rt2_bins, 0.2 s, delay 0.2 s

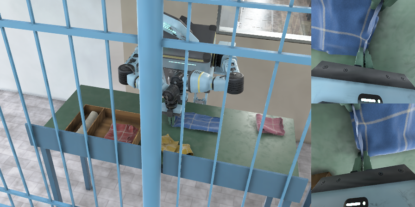R 510 22 13, -4 4 -100, 0 100 4, 5. L 398 28 14, 11 3 -99, 0 -100 -3, 2. Base. Camera 1933 330 1170, -79 -22 -58, -27 96 0

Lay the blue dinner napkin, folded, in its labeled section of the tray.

0 128 130 136 128 128 128 240 129 130 136 128 128 128 255 128 128 128
